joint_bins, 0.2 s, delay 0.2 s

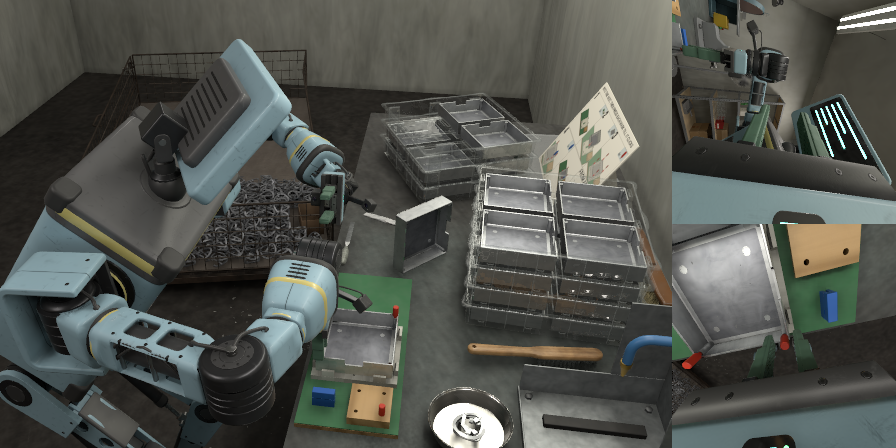R joints 131 25 -91 111 -85 90 -96, 449 -61 82, 0 -1 -100, 5 -100 1, 26. L joints -49 100 68 125 28 52 -36, 409 181 243, 4 -95 31, -3 31 95, 40. Torso joints 273. Base. Camera 662 -1001 989, -16 82 -54, 98 19 0

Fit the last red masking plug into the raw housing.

132 132 133 116 134 136 113 61 128 129 128 128 128 128 128 92 128 128 128 128
